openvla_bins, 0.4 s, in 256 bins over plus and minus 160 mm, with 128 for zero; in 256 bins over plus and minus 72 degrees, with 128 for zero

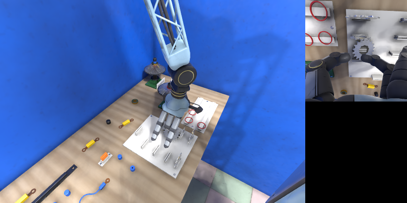R 101 104 713, 1 75 66, -57 55 -62, 26, tips 0 -27 158, 30 123 159, 0 22 160, -30 125 157. Camera 597, -1 -75 -66

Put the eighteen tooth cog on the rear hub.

129 130 129 128 128 127 42 128 128 128 128 128 128 128 130 129 128 127 129
